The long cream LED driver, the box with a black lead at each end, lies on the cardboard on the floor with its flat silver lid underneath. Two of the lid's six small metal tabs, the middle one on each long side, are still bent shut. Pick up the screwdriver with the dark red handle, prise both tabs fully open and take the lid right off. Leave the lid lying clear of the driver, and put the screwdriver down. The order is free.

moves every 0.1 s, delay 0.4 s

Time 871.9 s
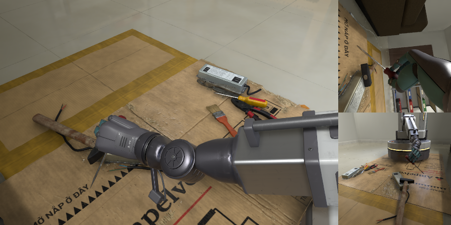C543 R462613356471557577407464492015t513528622i523559622m502558623r487555619l473557607e525581315

R496501497514491495500
R496501496515490495500t502546474i491485494m502483490
R496501497514490494500
R496502497514491494500
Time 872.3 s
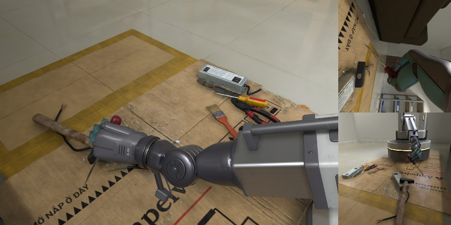C543 R460612355464543583407475473015t516528623i528558622m503557623r488554619l473557607e525583316

R496502496514491494500t504545475i496481493m502482490
R497503496515490494500
R497503496515490495500t503543476i497479492m502481489
R497505496514490495500
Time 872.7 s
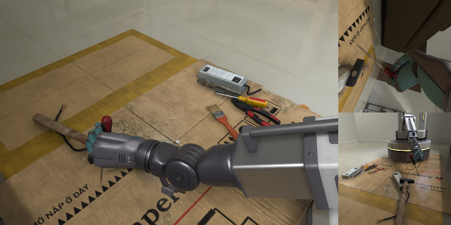C543 R458612354455528585411490456015t515528622i523559622m503557623r487554619l473557607e526585317

R497505496514490495500i494479491
R498506497514490496500t503545475m501482490
R499506497514490497500
R500507497514489497500t504544475i501482493
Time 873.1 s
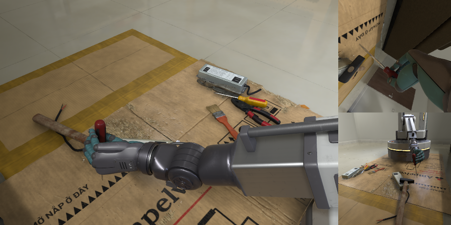C543 R456613352445514583417508444015t515528622i528558622m504557623r487555619l473557607e526588319

R500507497514489496500
R500505499509493497500
R500502500t502543476i503479492m502481489
hold
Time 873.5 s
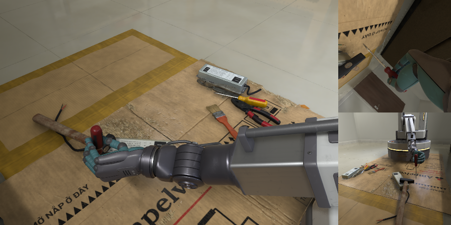C543 R455615350434501575427525436015t515528622i516559622m503557623r488552618l473557607e527591322

hold
R500503500505495499500t500543476i500479492m500482490
R500507500510490498500
R501509500513487497500
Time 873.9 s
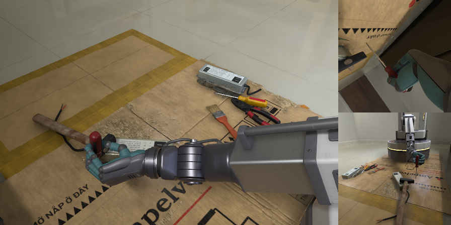C543 R455616349428495569434534434015t517529622i519560622m504557623r488552618l473557607e528592323

R501509500512487496500m499482491
R501509500512487496500
R501509502511487496500
R501508502508489497500m504479488
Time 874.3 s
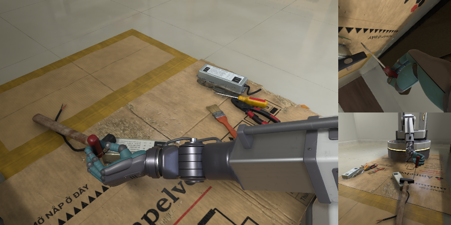C543 R454618349422491562440542431016t516528622i523559622m507558623r488554619l473557607e529595327

R501505501505493497500
hold
R500500500501499499500
Rt501543476i496479492m502480489
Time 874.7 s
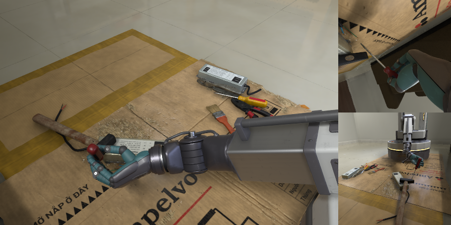C543 R455621348411486544456556430015t515529622i523560622m500557623r487554619l473557607e529596334

hold
hold
hold
hold
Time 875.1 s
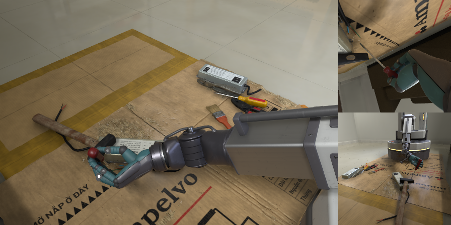C543 R455622348409487540461560430015t516528622i523559622m503557623r487554619l473557607e529596335

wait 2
R501503504499502501500
R503506508499504503500
R503508511500505503500
R503509510500505502500t500542477i499479492m501480489r501492496
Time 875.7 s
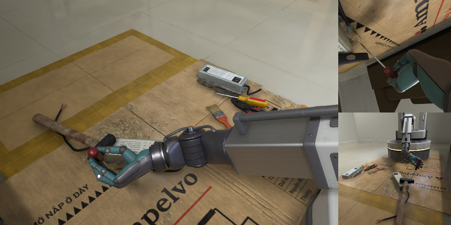C543 R455622348409487540461560430015t515529622i521560622m504558623r487554619l473557607e529596335

R503508509500504502500
R503507507500503502500
R501506504500502501500t501543476i493479491
R501506503
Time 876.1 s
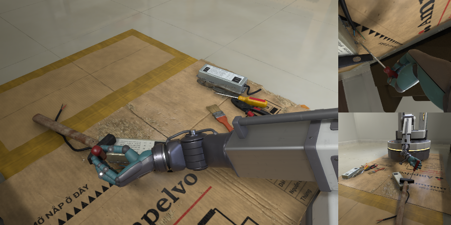C543 R456625352412484545455558432015t515528622i523560622m504558623r487554619l473557607e530600336

hold
Rt503544476i495481492
hold
hold
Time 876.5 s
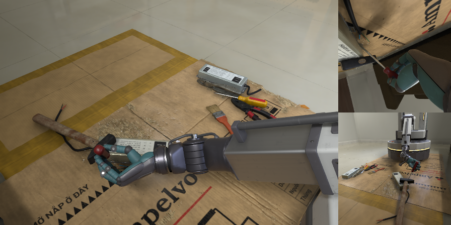C543 R456627354414482548452557434015t513528622i524558622m504557623r487554618l473557607e530603336

Ri499482493
hold
hold
Rt505544476i497480492
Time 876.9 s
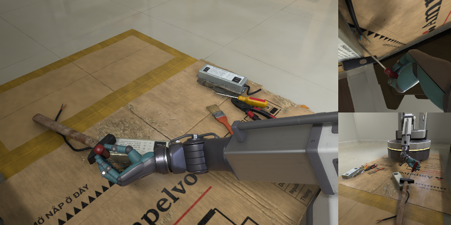C543 R457627354414482548451557434015t512528622i521558622m504557623r487554618l473557607e530603336

hold
R500503501i498481493
R500501500i503484495
R500498500
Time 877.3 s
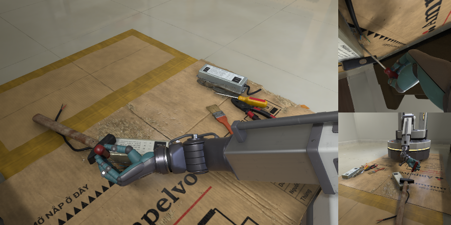C543 R457627354414482548451557434015t512528622i522558622m504557623r487555618l473557607e530604336

R500498498i499481493
R499497496
R499499496
R500503499i502483494r502494497
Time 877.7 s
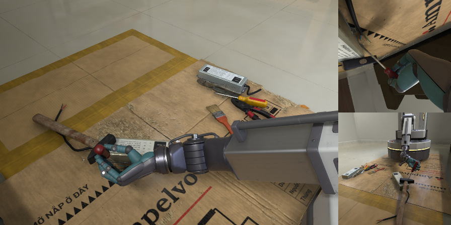C543 R457627354414483548452557434016t513528622i521559622m504557623r487554618l473557607e530603336

R500506500
R500506501
R500504501i502481493m501480488r500495498
hold
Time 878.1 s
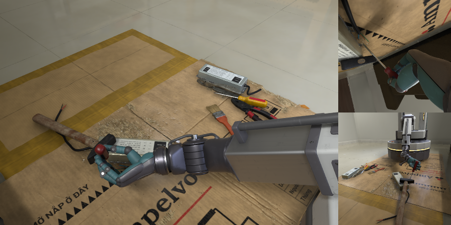C543 R457627353414483548452557434016t514528622i517559622m504557623r488553618l473557607e530602335

hold
Rm500481489
hold
hold
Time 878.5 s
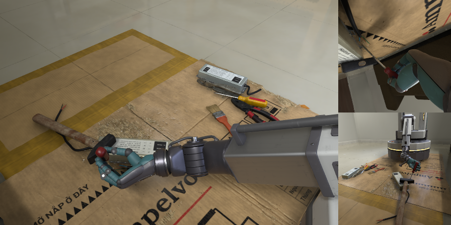C543 R456628353414482548452557434016t514528622i520559622m505557623r488554618l473557607e530604335

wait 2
Rt500507499i500507501m500507500r500508500l501507500
Rt500499502i499508501m501509500r501508500
Rt500501502i498508500m501509499r503508499l500508500
Ri497508500m502508499r503508499l499507500
Rt501501500i499508500m501509500r500509499
